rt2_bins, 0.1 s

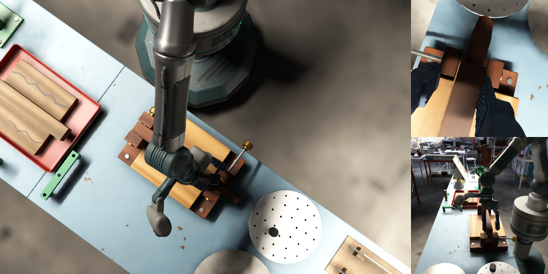R 453 -398 113, 42 6 -91, 16 -99 1, 50. Base. Camera 437 -390 1314, -6 6 -100, 71 71 0

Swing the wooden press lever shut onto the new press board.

0 127 125 130 128 128 128 112 128 128 128
